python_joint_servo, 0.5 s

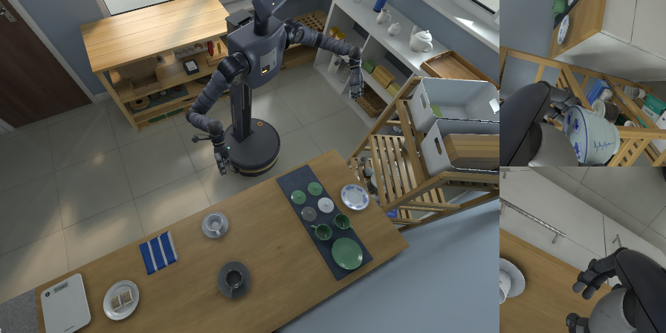R joints -21 41 47 127 -135 94 17, 382 -559 149, 86 -40 -33, -30 14 -95, 24, tips 15 27 124, 23 67 125, 6 66 125, -10 40 66, -22 39 60. L joints -2 57 12 112 76 -63 -56, 502 389 115, 43 17 -89, -50 86 -8, 64, tips 16 -8 124, 20 -86 125, 4 -89 126, -12 -90 122, -27 -84 109. Torso joints 718. Base. Camera 834 -819 1201, -33 32 -89, 68 73 1
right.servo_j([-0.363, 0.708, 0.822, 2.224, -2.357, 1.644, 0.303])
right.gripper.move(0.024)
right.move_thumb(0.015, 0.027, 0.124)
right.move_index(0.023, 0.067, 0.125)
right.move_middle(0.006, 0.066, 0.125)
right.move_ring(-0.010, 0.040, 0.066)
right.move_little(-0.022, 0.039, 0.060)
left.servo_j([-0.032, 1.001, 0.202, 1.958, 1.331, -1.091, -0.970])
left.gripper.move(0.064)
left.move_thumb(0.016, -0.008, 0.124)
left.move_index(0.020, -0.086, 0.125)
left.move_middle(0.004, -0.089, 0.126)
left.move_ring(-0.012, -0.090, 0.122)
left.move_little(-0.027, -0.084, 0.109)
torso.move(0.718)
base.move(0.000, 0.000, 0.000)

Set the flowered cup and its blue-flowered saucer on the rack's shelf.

right.servo_j([-0.362, 0.709, 0.821, 2.226, -2.357, 1.645, 0.305])
right.move_thumb(0.015, 0.028, 0.124)
right.move_middle(0.006, 0.067, 0.125)
right.move_ring(-0.010, 0.040, 0.065)
right.move_little(-0.021, 0.039, 0.060)
left.servo_j([-0.038, 1.001, 0.210, 1.961, 1.333, -1.091, -0.972])
left.gripper.move(0.050)
left.move_thumb(0.015, -0.031, 0.122)
left.move_index(0.019, -0.073, 0.125)
left.move_middle(0.004, -0.082, 0.124)
left.move_ring(-0.012, -0.086, 0.122)
base.move(0.025, 0.004, 0.300)
